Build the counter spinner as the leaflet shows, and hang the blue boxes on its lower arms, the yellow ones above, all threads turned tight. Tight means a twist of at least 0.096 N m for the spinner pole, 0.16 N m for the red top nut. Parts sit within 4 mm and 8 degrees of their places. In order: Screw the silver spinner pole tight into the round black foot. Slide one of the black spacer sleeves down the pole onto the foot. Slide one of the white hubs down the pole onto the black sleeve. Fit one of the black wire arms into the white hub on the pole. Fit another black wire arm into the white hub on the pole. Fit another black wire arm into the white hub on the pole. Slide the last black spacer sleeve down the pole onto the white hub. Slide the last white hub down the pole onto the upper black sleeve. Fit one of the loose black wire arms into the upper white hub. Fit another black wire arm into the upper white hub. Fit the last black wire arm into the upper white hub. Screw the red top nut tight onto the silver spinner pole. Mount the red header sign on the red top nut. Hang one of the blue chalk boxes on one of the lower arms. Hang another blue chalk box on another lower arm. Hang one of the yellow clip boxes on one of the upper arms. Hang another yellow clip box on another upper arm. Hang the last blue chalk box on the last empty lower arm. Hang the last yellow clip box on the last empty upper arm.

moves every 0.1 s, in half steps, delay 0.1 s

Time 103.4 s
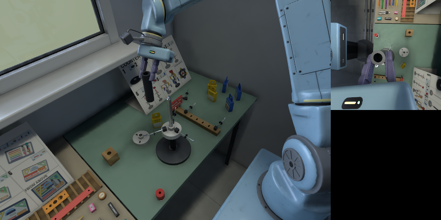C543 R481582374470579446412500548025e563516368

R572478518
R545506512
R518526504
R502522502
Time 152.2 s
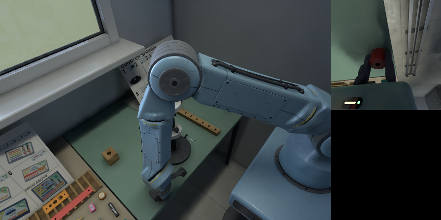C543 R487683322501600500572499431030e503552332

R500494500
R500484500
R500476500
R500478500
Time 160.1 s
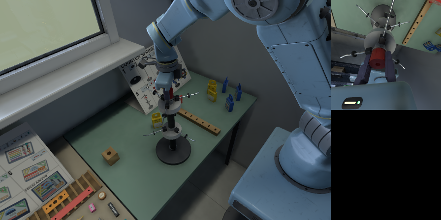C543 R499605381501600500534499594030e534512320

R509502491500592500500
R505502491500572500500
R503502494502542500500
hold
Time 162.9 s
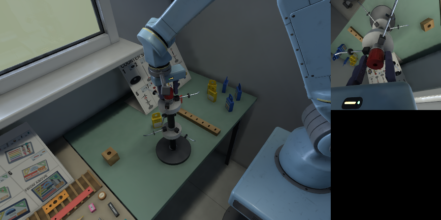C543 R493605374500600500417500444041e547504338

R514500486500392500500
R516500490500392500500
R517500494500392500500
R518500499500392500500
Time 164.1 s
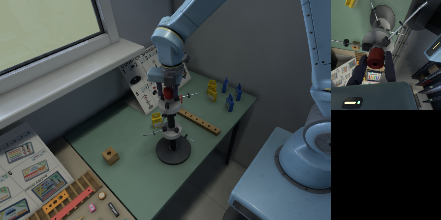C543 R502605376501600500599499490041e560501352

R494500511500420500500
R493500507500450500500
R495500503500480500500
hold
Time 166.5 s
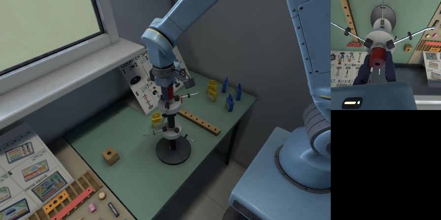C543 R495605374500600500438500422031e549503339

R493500509500606500500
R494500511500606500500
R498500512500606500500
R500500512500608500500
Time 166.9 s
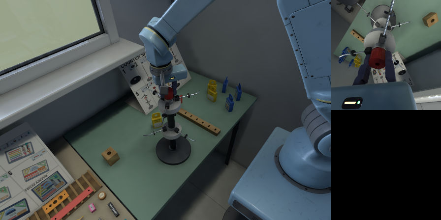C543 R494605377501600500400501491031e545505335

R503500510500608500500e478510473
R505500511500608500500e478510471
R509500509500606502500e480510473
R509500507500606502500
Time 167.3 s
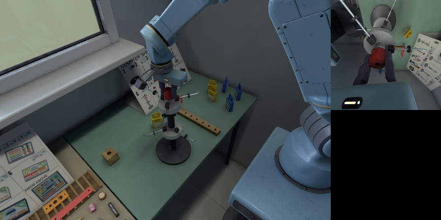C543 R495605380500600501426500567031e540507330

R511500506500606500500
R512500502500608500500
R512500500500608500500
R512500498500608500500
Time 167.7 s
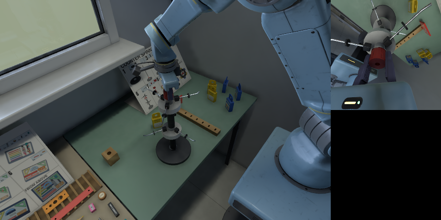C543 R498605381501600501498499600031e535510323

R513500494500606502500
R511500491500606502500
R510500489500608500500
R508500489500604500500
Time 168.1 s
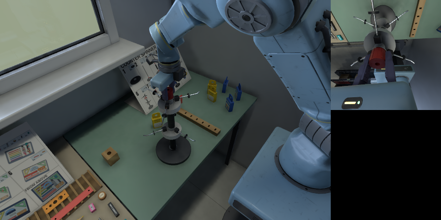C543 R500605380501600501564499577031e531514316

R504500488500588500500
R501500490500566500500
R501500494500534500500
R498500498500510500500
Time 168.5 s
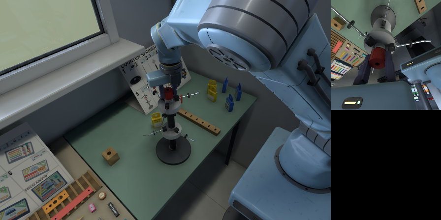C543 R501605378501600501596499528031e525521307

hold
hold
R498500500500498500510
hold
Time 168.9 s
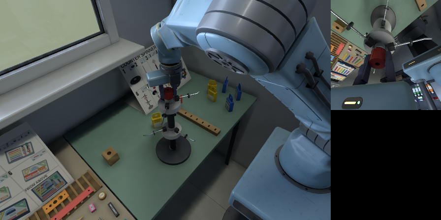C543 R501605378501600501597499526034e525522306

hold
hold
R500500502500488500500
R501500508500458500500
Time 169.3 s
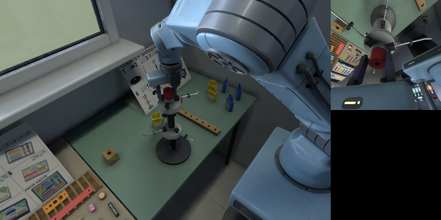C543 R502605378501600501596499529041e525521306

R500500512500426500500
R496500516500406500500
R490500515500396500500
R486500512500392500500
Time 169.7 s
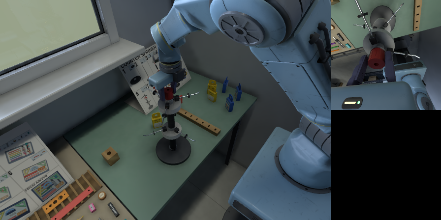C543 R501605380501600501566499575041e529516313

R485500508500392500500
R483500504500394500500
R482500500500392500500
R480500495500392498500
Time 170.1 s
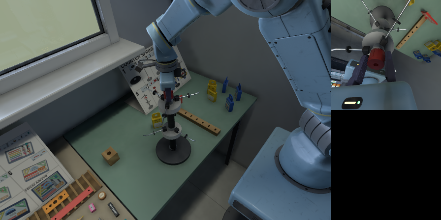C543 R497605382500600501479499598041e537510325

R483500492500394498500
R485500490500392500500
R488498488500392500500
R492498485500394500500
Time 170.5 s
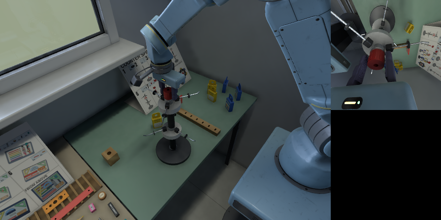C543 R493605380500600501414500551041e541507332

R495500481500394500500
R499500482500394498500
R500500482500392498500
R504500482500392500500
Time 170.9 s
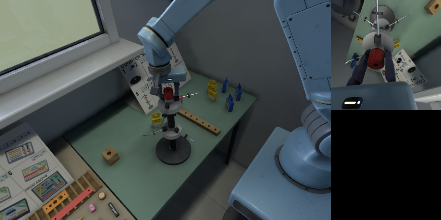C543 R493605376500600501404501472041e545505336

R508500485500394500500
R512500486500392500500
R514500488500392500500
R517500492500394500500
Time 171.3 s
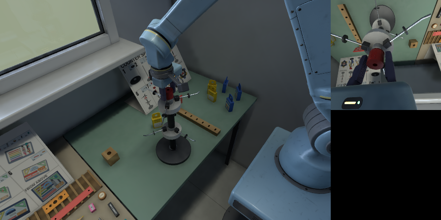C543 R495605373500600500446500416041e549503340

R519500495500392498500
R518500499500394500500
R518500502500394500500
R517500508500394500500
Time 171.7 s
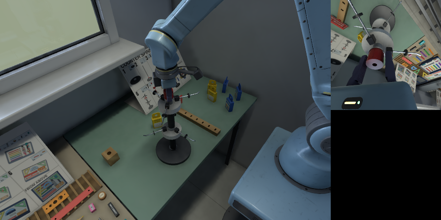C543 R499605372500600500525500403041e554502344

R515500510500392500500
R512500512500396500500e514498516
R510500514500398500500
R506500515500398500500
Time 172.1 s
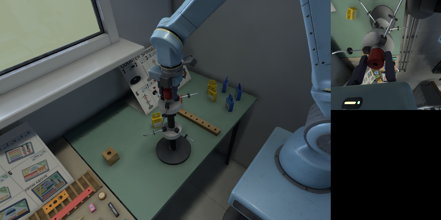C543 R502605374501600500587499451041e558501349

R503500519500400500500
R498500514500412500500
R493500509500428500500
R493500505500460500500
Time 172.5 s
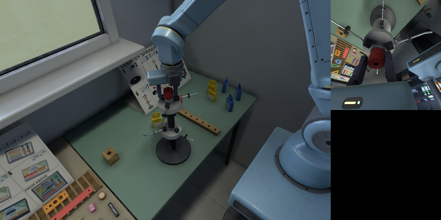C543 R502605377501600500598499520041e560502354

hold
hold
R500500502500500500487
hold
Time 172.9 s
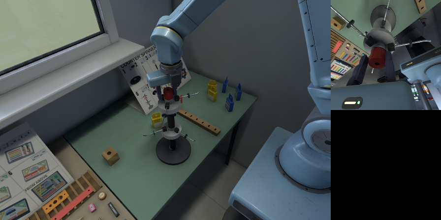C543 R501605378501600500595499532041e560502356

hold
hold
R500500498500508500500
R499500494500536500500
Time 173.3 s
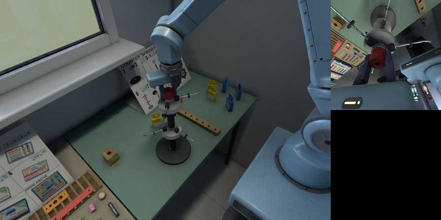C543 R501605378501600500595499531031e560502356

R499500490500566500500
R498500488500588500500
R496500487500602502500
R494500487500606502500
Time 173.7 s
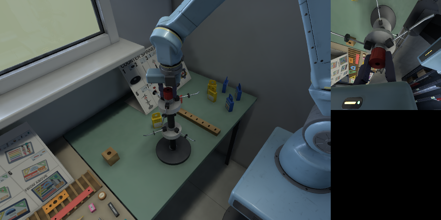C543 R501605376501600500597499478031e559502352

R491500489500608500500
R489500490500608500500
R489500492500606500500
R487500494500606500500
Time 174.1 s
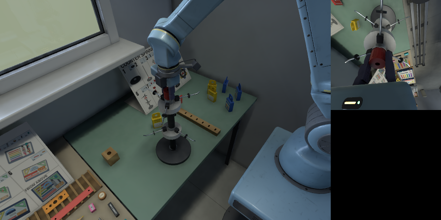C543 R499605373500600500541500409031e555502346

R486500498500608500500e478506473
R486500500500608500500
R488500502500608500500
R489500507500608500500
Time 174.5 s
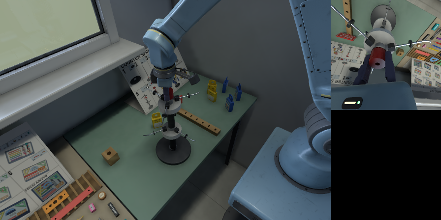C543 R496605373500600500471500404031e552503342

R489500507500606500500
R493500509500606500500
R494500511500606500500
R496500512500606500500
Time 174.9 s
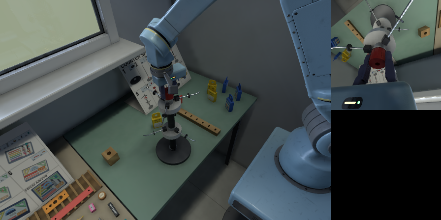C543 R494605376500600501410501456031e547504338

R500500512500608500500
R503500510500608502500e477510475
R505500511500608502500
R507500509498608500500
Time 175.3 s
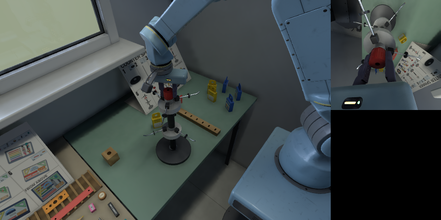C543 R494605379500600501407500535031e543506333

R509500507498608500500
R511500506500608502500
R512500504500608502500
R512500500500608500500
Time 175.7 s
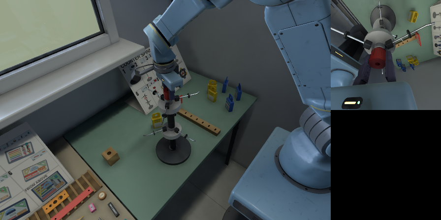C543 R496605381500600501463499593031e539508327

R512500498500606500500
R513500496500606502500e472522456
R511502493500606502500e470528451
R510502489500608500500e468530453
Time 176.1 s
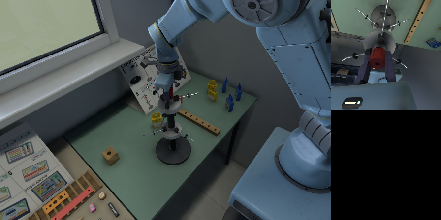C543 R500605380501600501551499586031e532514316

R508500489500606500500e468534453
R506500489500590500500e470534457
R503500490500572502500
R501500494500542502500
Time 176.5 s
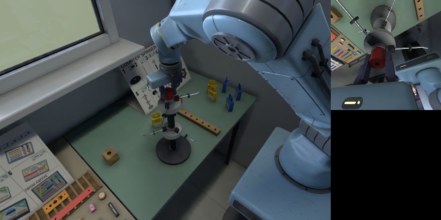C543 R501605378501600501592499539031e527519309

hold
hold
R498500500500498500510
hold
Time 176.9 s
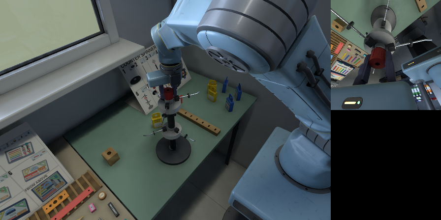C543 R501605378501600501596499528031e525521306

hold
hold
R500500500500494500500
R501500506500466500500
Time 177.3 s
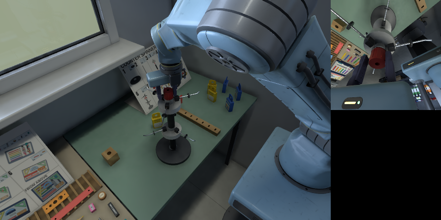C543 R502605378501600501596499529041e525521306

R500500512500434500500
R496500516500410500500
R492500513500398500500
R486500510500392500500
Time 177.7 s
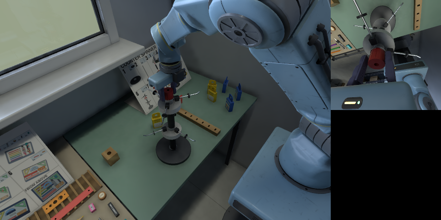C543 R501605381501600501560499580041e531514315

R482500510500392500500
R481500505500394500500
R484500500500394498500
R482498496500392498500
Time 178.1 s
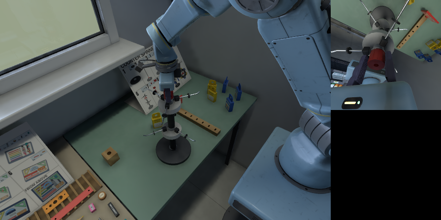C543 R497605382500600501492499600041e535511323

R483498494500392500500
R485500490498394500500
R488500488500394500500
R490500484500394500500
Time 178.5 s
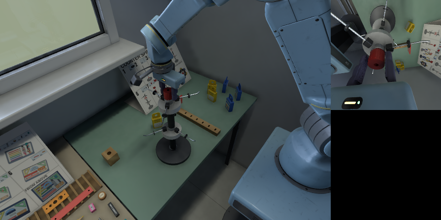C543 R493605380500600501416500554041e540507332

R494500483500394500500
R498500484500392500500
R500500482500392498500
R504500482500394500500
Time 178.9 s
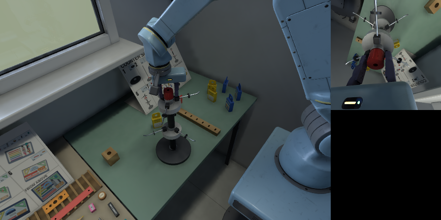C543 R493605376500600500403500475041e545505337

R508500483500394500500
R512500486500394500500
R514500488500392500500
R515500492500392500500
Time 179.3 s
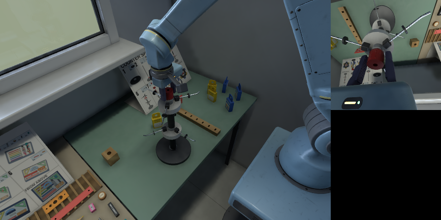C543 R495605373500600500452500412041e550503341

R517500494500394500500
R518500499500394500500
R520500503502392500500
R517500506502394500500
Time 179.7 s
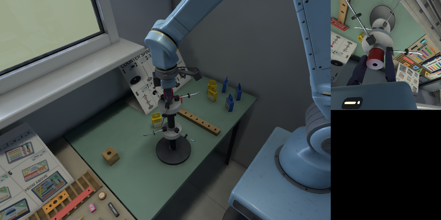C543 R498605372501600500522500402041e554502344

R515500508500396500500
R512500512498396500500
R512500514500396500500
R508500515500398500500e510502518
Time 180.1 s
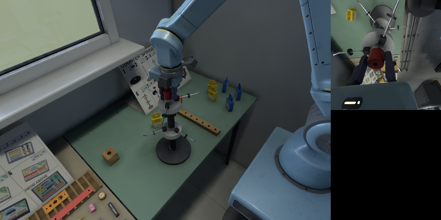C543 R501605374500600500586500448041e558501349

R504500517500400500500
R498500516500408500500
R494500511500424500500
R493500505500454500500
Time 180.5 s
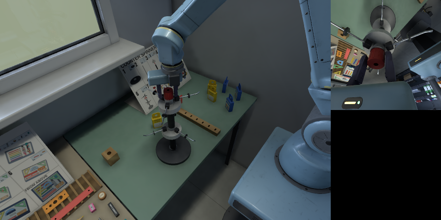C543 R502605377500600500597500524041e560502355

R496500501500482500500
hold
hold
R500500500500502500488
hold
